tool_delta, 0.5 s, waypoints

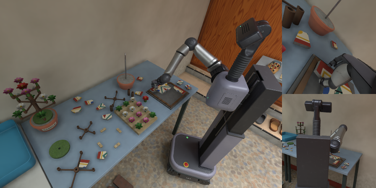R 152 829 930, 0 100 0, -51 0 86, 23, tips 13 15 104, 12 62 105, 6 37 53, -8 36 47. Base. Camera 867, 3 69 72, 100 -5 0

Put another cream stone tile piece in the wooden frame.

R498501507500500500485t501513498i502485497m500500501r500500500
